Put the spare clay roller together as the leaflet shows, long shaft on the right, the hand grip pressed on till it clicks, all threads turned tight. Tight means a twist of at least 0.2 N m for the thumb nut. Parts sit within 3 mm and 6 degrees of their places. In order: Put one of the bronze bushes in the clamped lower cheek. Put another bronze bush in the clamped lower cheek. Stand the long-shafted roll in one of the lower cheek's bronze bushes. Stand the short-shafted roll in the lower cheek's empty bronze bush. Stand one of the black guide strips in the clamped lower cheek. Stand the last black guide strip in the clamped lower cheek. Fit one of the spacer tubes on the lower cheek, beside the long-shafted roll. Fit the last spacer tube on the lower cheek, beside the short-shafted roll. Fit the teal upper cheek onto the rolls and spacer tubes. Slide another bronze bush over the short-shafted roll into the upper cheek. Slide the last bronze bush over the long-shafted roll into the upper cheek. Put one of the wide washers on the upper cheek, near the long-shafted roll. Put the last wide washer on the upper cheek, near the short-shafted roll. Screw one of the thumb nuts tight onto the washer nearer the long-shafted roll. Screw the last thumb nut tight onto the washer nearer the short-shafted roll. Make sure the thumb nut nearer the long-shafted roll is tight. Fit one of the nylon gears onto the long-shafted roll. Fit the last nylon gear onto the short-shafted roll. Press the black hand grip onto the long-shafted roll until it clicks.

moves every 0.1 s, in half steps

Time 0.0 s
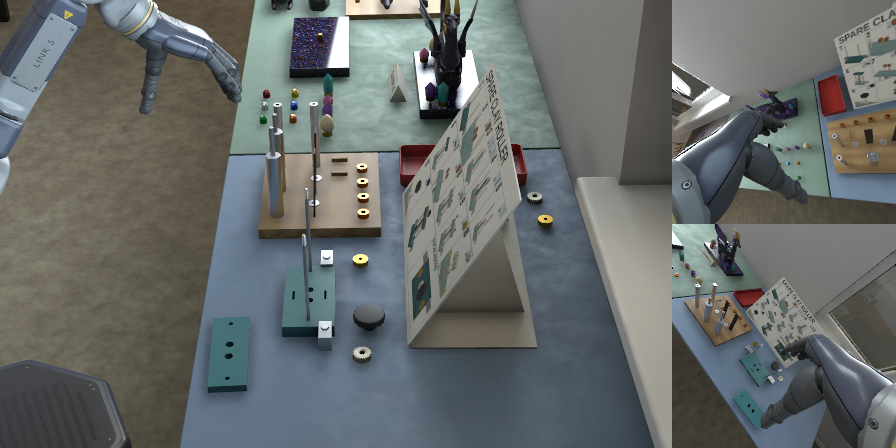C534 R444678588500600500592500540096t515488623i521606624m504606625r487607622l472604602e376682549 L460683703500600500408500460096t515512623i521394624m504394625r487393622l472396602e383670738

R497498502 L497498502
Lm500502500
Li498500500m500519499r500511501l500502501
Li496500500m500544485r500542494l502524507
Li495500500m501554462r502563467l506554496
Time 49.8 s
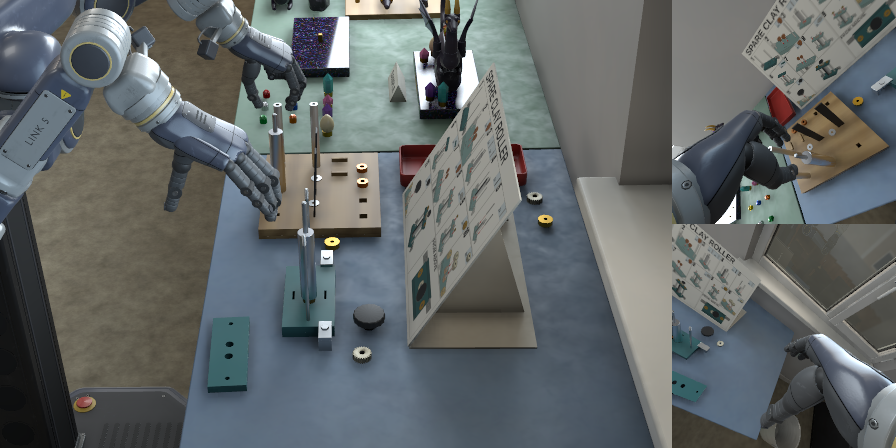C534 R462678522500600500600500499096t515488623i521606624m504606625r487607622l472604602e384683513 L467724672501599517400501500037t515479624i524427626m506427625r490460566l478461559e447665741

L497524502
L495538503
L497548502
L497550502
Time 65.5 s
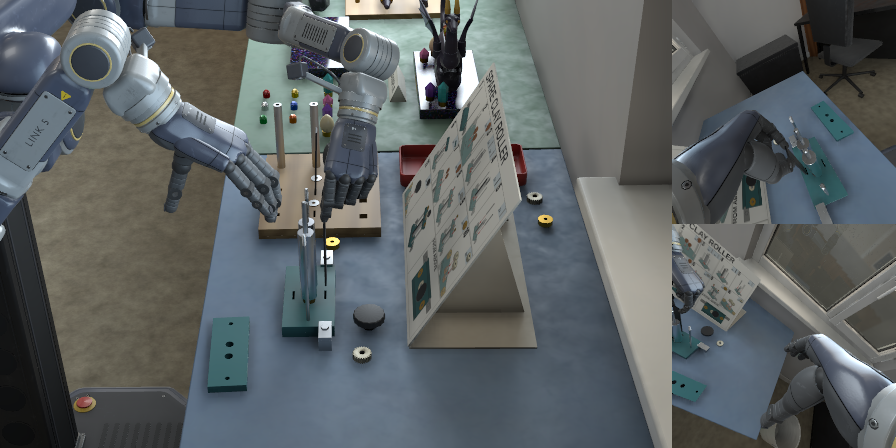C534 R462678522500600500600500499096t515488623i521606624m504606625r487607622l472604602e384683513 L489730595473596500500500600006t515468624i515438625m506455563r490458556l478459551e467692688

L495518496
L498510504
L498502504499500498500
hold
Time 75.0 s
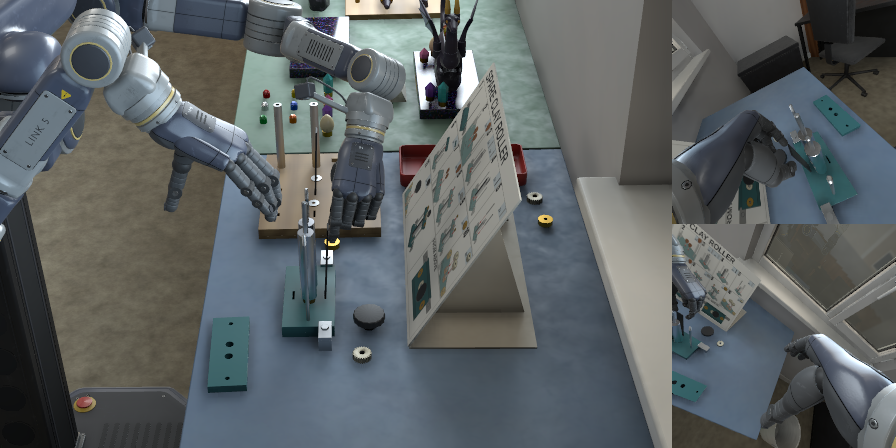C534 R462678522500600500600500499096t515488623i521606624m504606625r487607622l472604602e384683513 L493738595474597497500503600014t515474624i515432625m507457573r490459565l479461559e466697687

L512498516
L499500524
L491500520
L489498509e500496512
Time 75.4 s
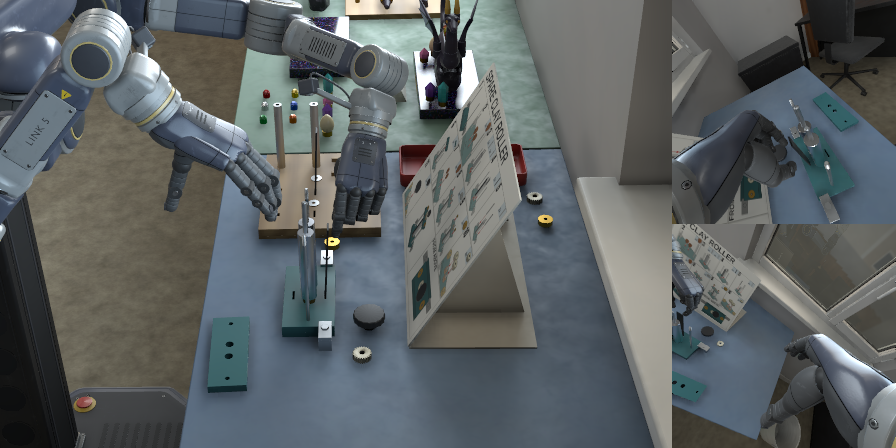C534 R462678522500600500600500499096t515488623i521606624m504606625r487607622l472604602e384683513 L493738599474597497500503600015t515474624i515432625m507457574r490460566l479461559e466697690

L489498505
L489498502
L489500502
L491500501
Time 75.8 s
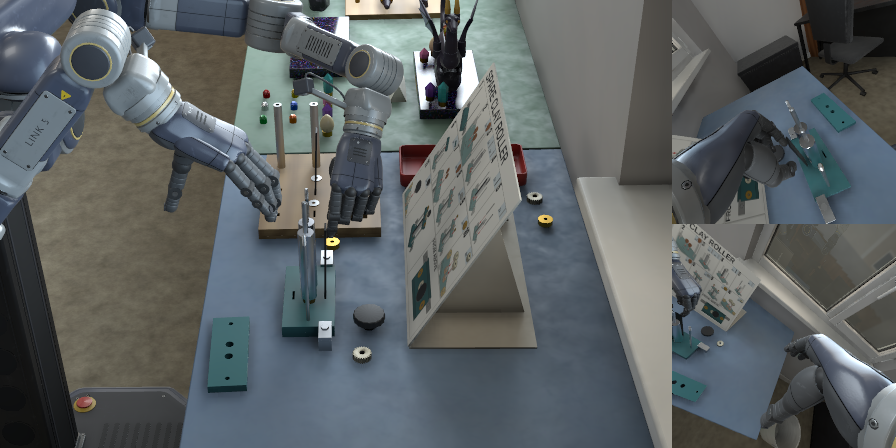C534 R462678522500600500600500499096t515488623i521606624m504606625r487607622l472604602e384683513 L492738599474597497500503600015t515474624i515432625m507457574r490460566l479461559e466697691

L498498501
L504498502
L504498502
hold
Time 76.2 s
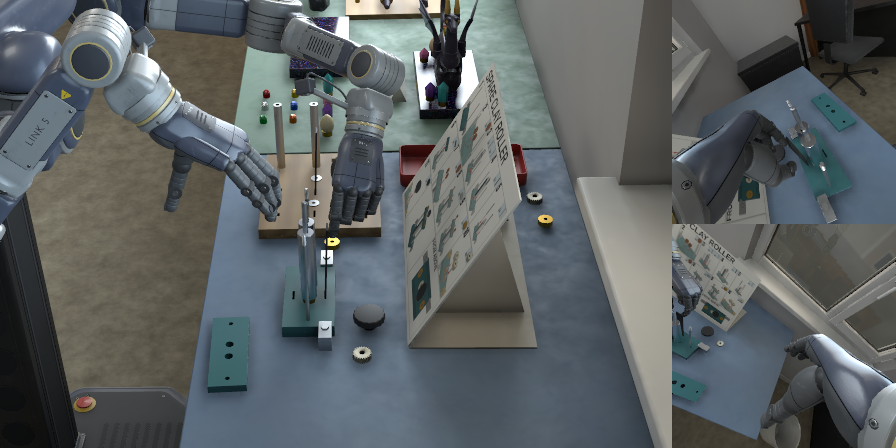C534 R462678522500600500600500499096t515488623i521606624m504606625r487607622l472604602e384683513 L492738599474597497500503600015t515474624i515432625m507457574r490460566l479461559e466697691

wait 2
L497498502
L495498503
L494498501
L494500501
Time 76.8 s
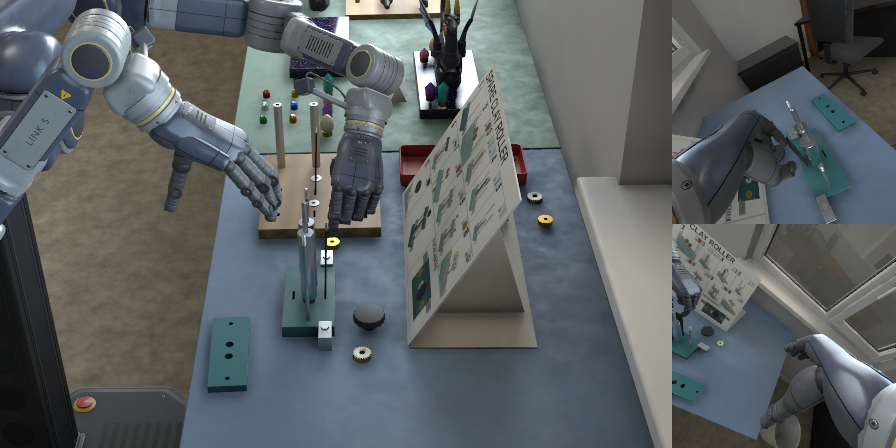C534 R462678522500600500600500499096t515488623i521606624m504606625r487607622l472604602e384683513 L492738599474597497500503600015t515474624i515432625m507457574r490460566l479461559e466697691

L492500502
L492498502
hold
L497498502
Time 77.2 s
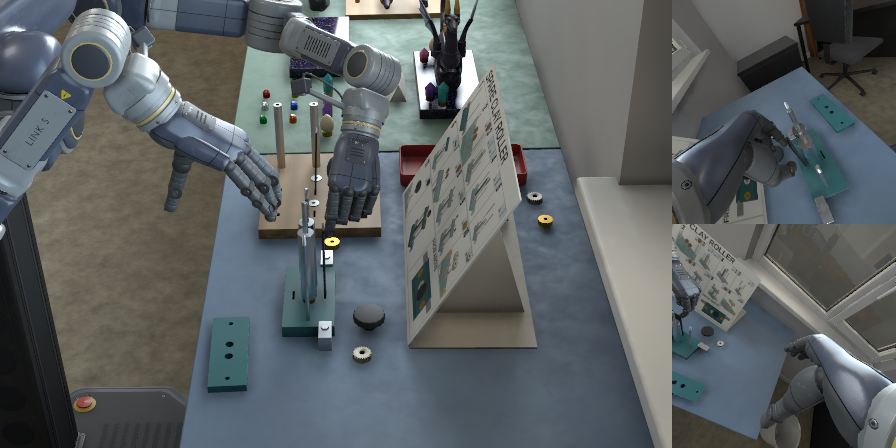C534 R462678522500600500600500499096t515488623i521606624m504606625r487607622l472604602e384683513 L491738599474597497500503600015t515474624i515432625m507457574r490460566l479461559e466697692

hold
hold
hold
hold
hold
